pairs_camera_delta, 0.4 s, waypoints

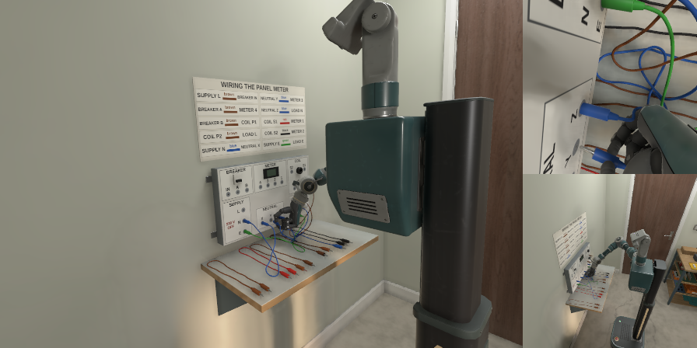R 57 216 1136, -89 44 -7, 40 85 35, 0, tips 18 36 107, 19 56 108, 6 45 62, -10 44 56, -22 42 51. Base. Camera 474, -6 -99 -15

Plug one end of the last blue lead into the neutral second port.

position x=-3 y=-2 z=+5 rotation rx=+0.3 ry=-0.5 rz=+0.1 thumb thumb_x=+2 thumb_y=+23 thumb_z=-16 index index_x=+5 index_y=-22 index_z=-16 middle middle_x=+0 middle_y=+0 middle_z=+0 ring ring_x=+0 ring_y=+0 ring_z=+0 little little_x=+0 little_y=+0 little_z=+0 | base forward=+0 left=+0 turn_left=+0.0
